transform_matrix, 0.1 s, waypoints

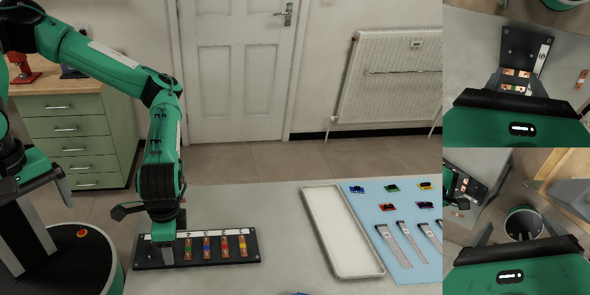R 547 17 222, 0 0 -100, 0 -100 0, 110. L 646 215 27, -1 0 -100, -71 70 0, 60. Camera 1023 -22 621, -54 61 -58, 75 66 -1
right matrix: 1.000 0.000 -0.002 0.547 0.000 -1.000 -0.002 0.017 -0.002 0.002 -1.000 0.222; gripper: 0.110
left matrix: -0.705 -0.710 -0.008 0.646 -0.710 0.705 -0.004 0.215 0.008 0.003 -1.000 0.027; gripper: 0.060

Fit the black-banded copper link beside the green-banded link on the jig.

right matrix: 1.000 0.000 -0.001 0.546 0.000 -1.000 0.000 0.017 -0.001 0.000 -1.000 0.222
left matrix: -0.705 -0.710 0.002 0.646 -0.710 0.705 0.002 0.215 -0.003 0.000 -1.000 0.025; gripper: 0.049
